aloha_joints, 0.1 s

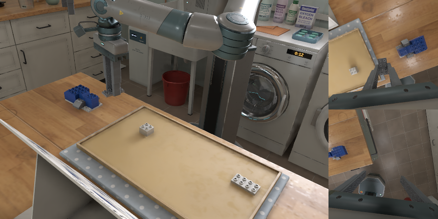R joints 99 29 -85 88 -82 99 -120, 655 -150 1114, 0 0 -100, 0 -100 0, 128. L joints 73 49 -68 97 80 -100 56, 625 334 967, 0 0 -100, 19 -98 0, 31. Torso joints 736. Base. Camera 848 1099 1390, -40 -75 -53, -89 45 4
[1.280, 0.863, -1.194, 1.698, 1.402, -1.745, 0.978, 0.24, 1.732, 0.514, -1.489, 1.541, -1.438, 1.730, -2.098, 1.00, 0.736, 0.000, 0.000, 0.000]

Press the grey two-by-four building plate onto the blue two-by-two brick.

[1.296, 0.713, -1.208, 1.600, 1.356, -1.748, 1.219, 0.14, 1.731, 0.515, -1.489, 1.542, -1.438, 1.729, -2.097, 1.00, 0.736, 0.000, 0.000, 0.000]
